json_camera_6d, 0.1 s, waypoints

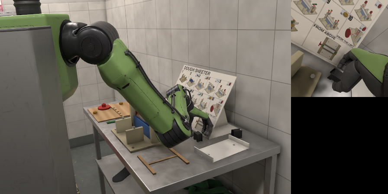R 232 158 1169, 6 96 28, 95 -15 29, 45, tips 15 17 124, 21 77 125, 4 77 125, -13 78 122. Base. Camera 533, -6 -96 -28
{"arm": {"position": [0.232, 0.158, 1.169], "rotation": [-0.319, -0.247, 0.915, 0.946, -0.148, 0.290], "gripper": 0.045, "thumb": [0.015, 0.017, 0.124], "index": [0.021, 0.077, 0.125], "middle": [0.004, 0.077, 0.125], "ring": [-0.013, 0.078, 0.122]}, "base": [0.000, 0.000, 0.000]}

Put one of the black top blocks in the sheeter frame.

{"arm": {"position": [0.232, 0.158, 1.169], "rotation": [-0.310, -0.255, 0.916, 0.948, -0.149, 0.280], "gripper": 0.030, "thumb": [0.015, 0.028, 0.124], "index": [0.021, 0.067, 0.125], "middle": [0.004, 0.066, 0.125], "ring": [-0.013, 0.067, 0.122]}, "base": [0.000, 0.000, 0.000]}
